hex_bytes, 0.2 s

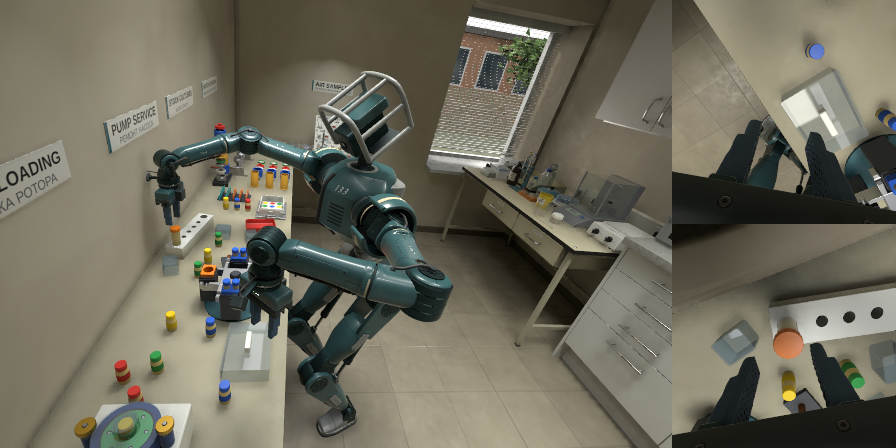R -493 599 999, 0 100 0, 1 0 100, 50. L -80 548 509, 1 100 1, -79 0 61, 44. Base. Camera 762, 7 48 88, 99 -14 0

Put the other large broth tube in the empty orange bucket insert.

80780681781580C81C8C08008008008008008009A0800800800
